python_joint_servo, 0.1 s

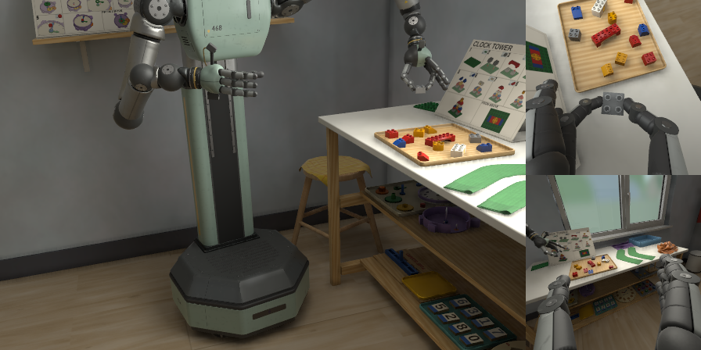R joints -4 21 12 130 -63 -1 136, 490 -95 1020, 54 84 -7, 84 -54 -2, 126, tips 0 -75 145, 23 74 147, 0 74 147, -23 74 147. L joints 125 36 118 101 72 10 -166, 401 564 901, 49 -30 -82, -57 -82 -4, 24, tips 0 22 144, 23 -84 142, 0 -20 146, -23 -84 142. Torso joints 702. Base. Camera 1787 -689 1253, -86 39 -34, 44 90 -7
right.servo_j([-0.064, 0.370, 0.213, 2.263, -1.100, -0.024, 2.377])
right.gripper.move(0.126)
right.move_thumb(0.000, -0.075, 0.145)
right.move_index(0.023, 0.074, 0.147)
right.move_middle(0.000, 0.074, 0.147)
right.move_ring(-0.023, 0.074, 0.147)
left.servo_j([2.176, 0.625, 2.063, 1.767, 1.256, 0.172, -2.890])
left.gripper.move(0.024)
left.move_thumb(0.000, 0.022, 0.144)
left.move_index(0.023, -0.084, 0.142)
left.move_middle(0.000, -0.020, 0.146)
left.move_ring(-0.023, -0.084, 0.142)
torso.move(0.702)
base.move(0.000, 0.000, 0.000)

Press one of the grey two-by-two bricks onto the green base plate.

right.servo_j([-0.063, 0.370, 0.212, 2.265, -1.101, -0.026, 2.380])
left.servo_j([2.292, 0.693, 1.944, 1.848, 1.236, 0.205, -2.960])
left.gripper.move(0.009)
left.move_thumb(0.000, -0.010, 0.128)
left.move_index(0.023, -0.081, 0.143)
left.move_middle(0.000, 0.026, 0.116)
left.move_ring(-0.023, -0.081, 0.143)
torso.move(0.701)
